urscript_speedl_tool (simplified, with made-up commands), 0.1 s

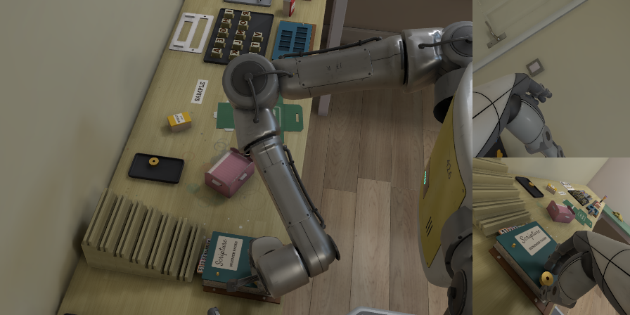R 62 1122 632, 0 100 0, -10 0 99, 28, tips 15 29 134, 25 73 135, 6 73 135, -11 44 71. L -66 806 351, -67 -12 73, 74 2 68, 104, tips 9 10 133, 25 -112 135, 6 -113 135, -11 -113 131. Base. Camera 1176, 1 76 65, 100 -1 0

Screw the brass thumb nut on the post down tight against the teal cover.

right: speedl(in_tool([-0.002, -0.003, 0.012, 0.05, -0.07, -0.85]), a=5)
right: rq_move(186)
right: set_thumb([0.000, 0.000, 0.000])
right: set_index([0.000, 0.000, 0.000])
right: set_middle([0.000, 0.000, 0.000])
right: set_ring([0.000, 0.000, 0.000])
left: speedl(in_tool([0.000, 0.000, 0.000, 0.00, 0.00, 0.00]), a=5)
left: rq_move(0)
left: set_thumb([0.000, 0.000, 0.000])
left: set_index([0.000, 0.000, 0.000])
left: set_middle([0.000, 0.000, 0.000])
left: set_ring([0.000, 0.000, 0.000])
set_base([0.000, 0.000, 0.00])
